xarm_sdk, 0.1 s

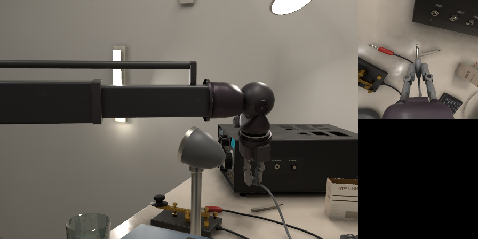R 168 870 88, -30 19 -93, 9 98 17, 12. Camera 868 435 332, -93 34 -14, 34 94 1
arm.set_servo_cartesian([167.5, 869.8, 87.6, 169.7, -18.2, 177.9])
arm.set_gripper_position(151)

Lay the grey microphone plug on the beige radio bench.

arm.set_servo_cartesian([188.7, 852.6, 86.4, 176.0, -19.5, 185.9])
arm.set_gripper_position(3)
